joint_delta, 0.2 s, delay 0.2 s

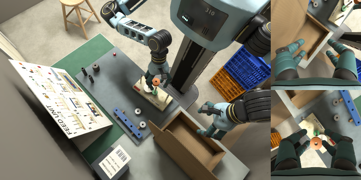R joints 61 22 -72 122 -122 92 -58, 362 46 138, 18 29 -94, 85 -53 0, 43, tips 19 -30 131, 19 30 131, -19 24 132, -19 -23 132. L joints 95 85 -79 125 -77 89 -103, 395 291 247, 14 -20 -97, -81 -58 0, 58, tips 19 37 131, 19 -37 131, -19 -38 131, -19 38 131. Torso joints 740. Base. Camera 673 217 847, -28 -28 -92, -73 69 1

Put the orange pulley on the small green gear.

R503491500484500497494501t500500500i500500500m500482495r500517494 L500500500500500500500501t500500500i500500500m500501500 B500500500
